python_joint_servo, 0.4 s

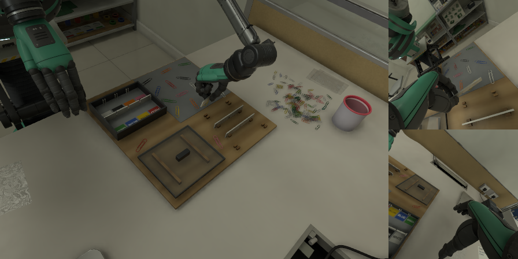R joints 115 28 -85 125 -112 97 -86, 431 9 207, 0 0 -100, 100 0 0, 96, tips 15 -12 123, 21 106 124, 4 106 125, -13 107 122, -28 104 102. L joints -57 140 43 61 134 -103 -160, 518 360 84, 2 0 -100, 98 21 2, 0, tips 15 -39 124, 21 -54 123, 4 -53 122, -10 -40 62, -21 -39 57. Torso joints 162. Camera 892 -104 609, -43 49 -75, 64 76 13
right.servo_j([2.008, 0.495, -1.476, 2.183, -1.959, 1.692, -1.495])
right.gripper.move(0.096)
right.move_thumb(0.015, -0.012, 0.123)
right.move_index(0.021, 0.106, 0.124)
right.move_middle(0.004, 0.106, 0.125)
right.move_ring(-0.013, 0.107, 0.122)
right.move_little(-0.028, 0.104, 0.102)
left.servo_j([-0.991, 2.443, 0.756, 1.072, 2.340, -1.806, -2.784])
left.gripper.move(0.000)
left.move_thumb(0.015, -0.039, 0.124)
left.move_index(0.021, -0.054, 0.123)
left.move_middle(0.004, -0.053, 0.122)
left.move_ring(-0.010, -0.040, 0.062)
left.move_little(-0.021, -0.039, 0.057)
torso.move(0.162)

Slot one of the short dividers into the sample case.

right.servo_j([2.005, 0.496, -1.479, 2.184, -1.962, 1.690, -1.494])
left.servo_j([-0.745, 2.196, 0.736, 1.542, 2.530, -1.502, -2.117])
left.gripper.move(0.001)
left.move_thumb(0.015, -0.043, 0.123)
left.move_index(0.021, -0.052, 0.122)
left.move_middle(0.004, -0.051, 0.120)
torso.move(0.163)
